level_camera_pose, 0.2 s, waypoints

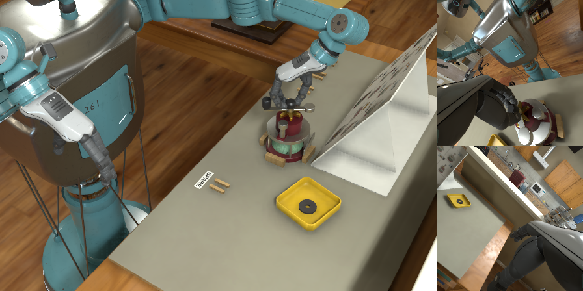R -247 629 641, 0 100 0, 83 0 -55, 96, tips 15 -12 123, 21 106 124, 4 106 125. L 144 782 984, 0 100 0, 99 0 11, 16, tips 16 -31 124, 24 -60 125, 6 -63 125. Base. Camera 944, -2 68 73, 100 3 0
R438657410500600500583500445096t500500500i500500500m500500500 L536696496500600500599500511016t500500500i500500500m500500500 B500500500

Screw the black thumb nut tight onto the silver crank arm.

L536696496500600500599500516002t500498500i500501500m500501500
